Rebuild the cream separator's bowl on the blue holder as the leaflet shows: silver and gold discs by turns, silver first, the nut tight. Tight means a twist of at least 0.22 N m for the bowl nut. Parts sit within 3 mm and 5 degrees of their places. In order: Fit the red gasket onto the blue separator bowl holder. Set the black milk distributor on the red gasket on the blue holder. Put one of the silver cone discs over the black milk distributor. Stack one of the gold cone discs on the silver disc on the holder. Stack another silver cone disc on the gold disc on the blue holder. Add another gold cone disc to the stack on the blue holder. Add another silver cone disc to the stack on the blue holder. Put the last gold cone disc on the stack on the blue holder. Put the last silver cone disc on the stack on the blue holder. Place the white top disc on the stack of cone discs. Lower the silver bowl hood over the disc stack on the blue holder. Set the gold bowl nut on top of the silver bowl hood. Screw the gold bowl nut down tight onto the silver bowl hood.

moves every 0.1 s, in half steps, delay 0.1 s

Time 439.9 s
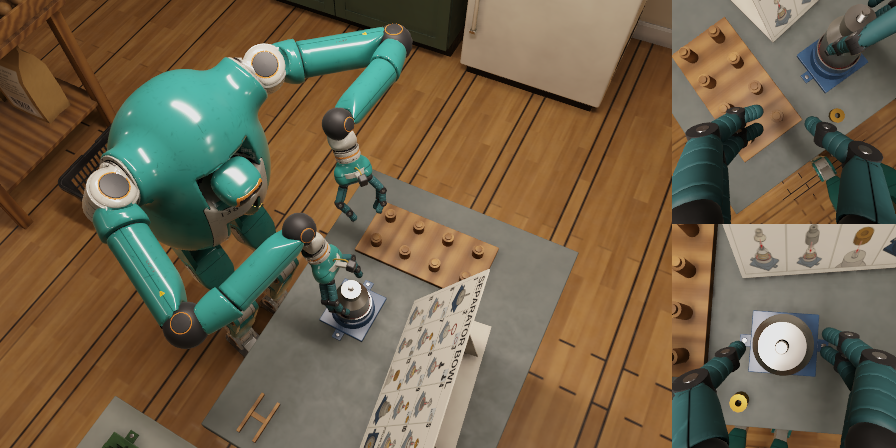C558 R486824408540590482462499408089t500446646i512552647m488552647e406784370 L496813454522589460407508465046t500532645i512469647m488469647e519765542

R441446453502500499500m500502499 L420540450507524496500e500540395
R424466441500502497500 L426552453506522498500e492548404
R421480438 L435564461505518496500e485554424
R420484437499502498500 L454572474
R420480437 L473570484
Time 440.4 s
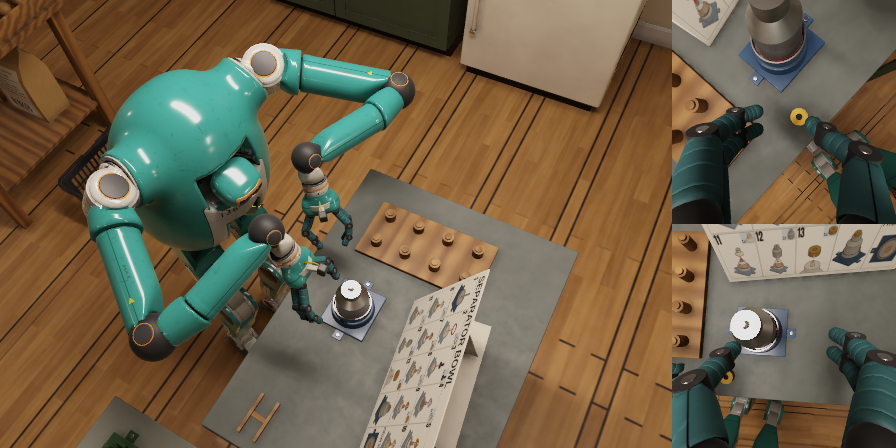C558 R471810396541590482461500408097t500443646i512557646m488557646e391777360 L476827441518591461402513485046t500532645i512469647m488469647e518778516

R419486438499502498500 L488556495
R420486437 L496534498
R420484437500502497500 L499518498
R421484438500504497500 L500510500
R425484443 L500504500
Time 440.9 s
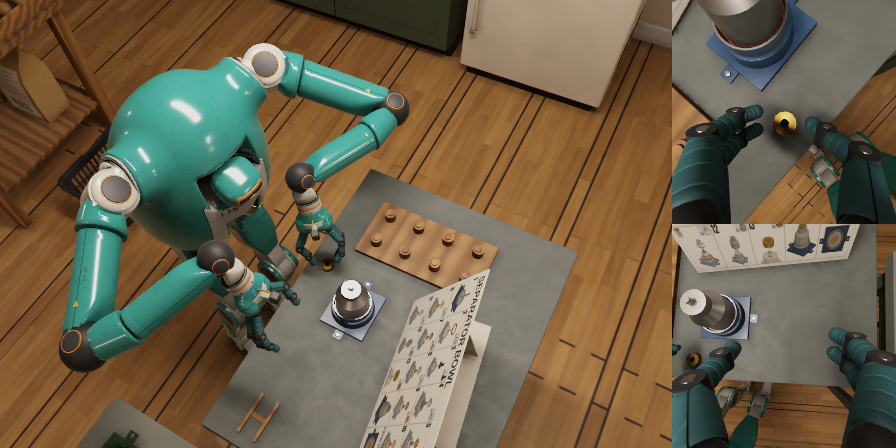C558 R449806378543588481459500409097t500443646i512557646m488557646e360770355 L472840439518590461402513486046t500532645i512469647m488469647e515787513

R436488449499502498500
R455492462
R471494475
R484496487
R492498494
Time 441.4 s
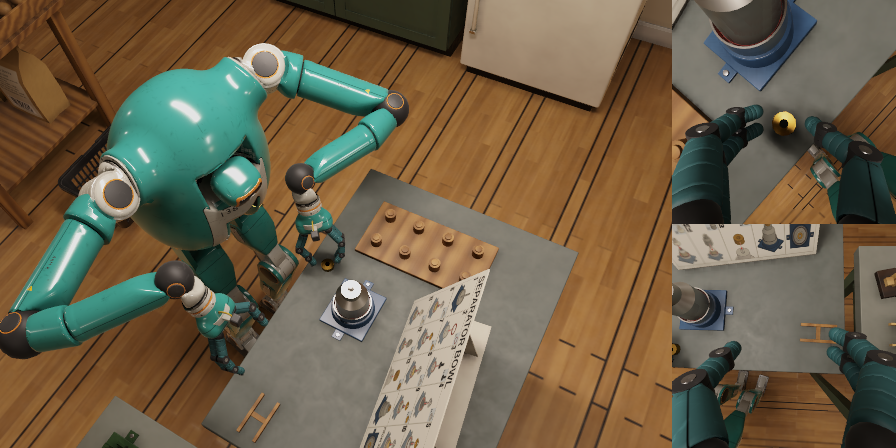C558 R434803366544588480458500409097t500443646i512557646m488557646e337760358 L472840439518590461402513486046t500532645i512469647m488469647e515788513

hold
R499500498
hold
hold
L503516500501502502500
L504532499
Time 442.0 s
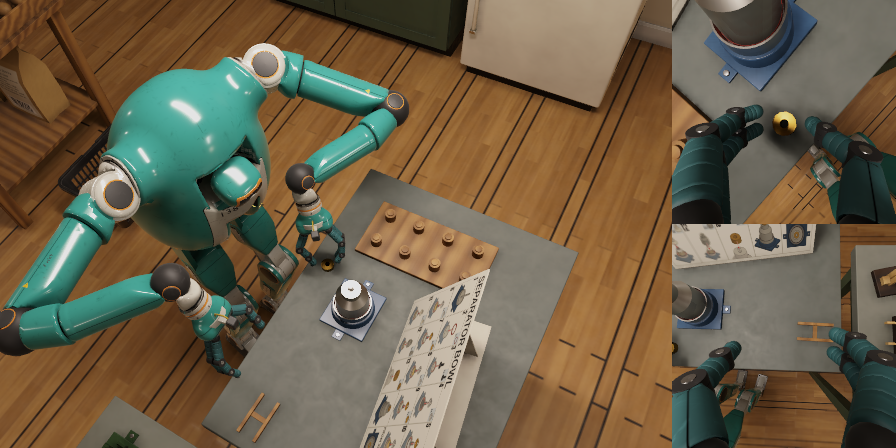C558 R433803366544588479458500409097t500443646i512557646m488557646e335759359 L472840439518590461402513486046t500532645i512469647m488469647e515788513

L504536499
L502528499
L500516500
hold
hold
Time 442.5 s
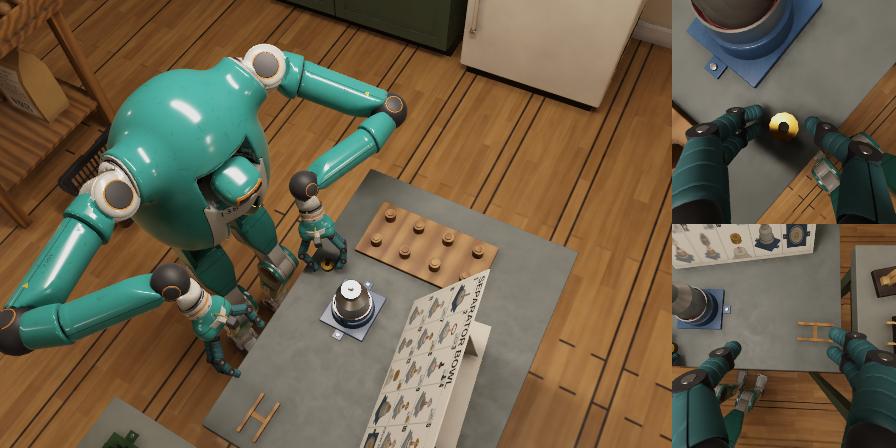C558 R433802366544588479458500409097t500443646i512557646m488557646e335759359 L472847438517591461402513487046t500532645i512469647m488469647e514791514

Lt500496500i500504500m500505500
Lt500488500i500512500m500512500
Lt500497500i500502500m500503500
Lt500494499i500505499m500505499
Lt500491498i500507498m500508498
hold
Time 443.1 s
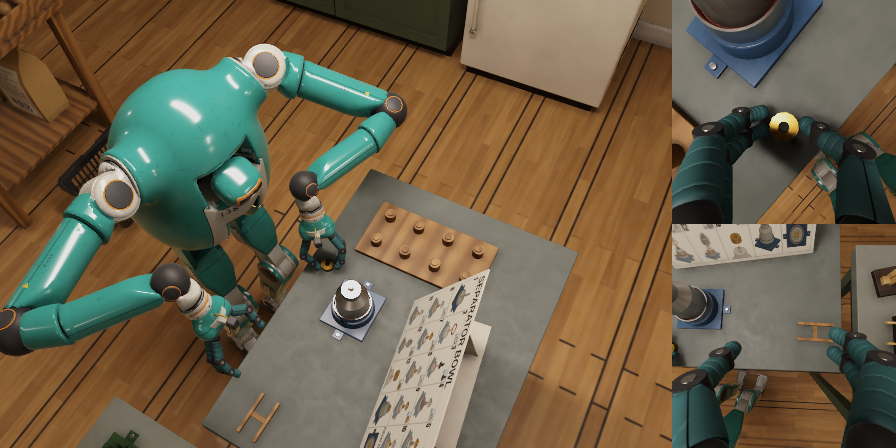C558 R433803366544588480458500409097t500443646i512557646m488557646e335759359 L473847439517591461402513487032t500525645i512476646m488476647e514791515

Lt500494499i500505499m500506499
Lt500498500i500500501m500504499
Li500499501m500505499
hold
L500498500t500496499i500501500m500506499
L500486500
L500468500
